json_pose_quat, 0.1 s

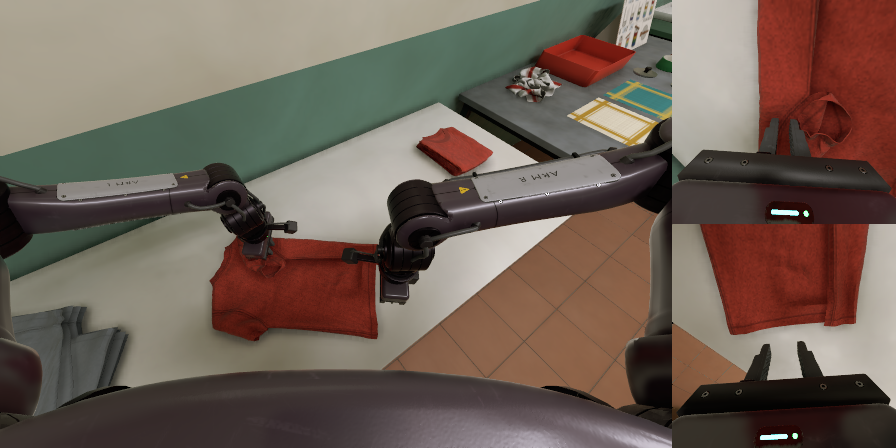R 348 -112 85, 10 -1 -99, 99 -9 10, 37. L 483 185 26, 21 -2 -98, -98 8 -21, 15. Base. Head 0 54. Camera 129 0 637, 58 0 -82, 0 -100 0
{"right": {"position": [0.348, -0.112, 0.085], "rotation": [0.040, 0.736, 0.675, 0.034], "gripper": 0.037}, "left": {"position": [0.483, 0.185, 0.026], "rotation": [0.071, -0.674, 0.732, -0.076], "gripper": 0.015}, "base": [0.000, 0.000, 0.000], "head": [0.000, 0.949]}

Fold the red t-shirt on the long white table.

{"right": {"position": [0.343, -0.110, 0.085], "rotation": [0.037, 0.736, 0.675, 0.030]}, "left": {"position": [0.466, 0.184, 0.025], "gripper": 0.012}, "head": [0.000, 0.947]}
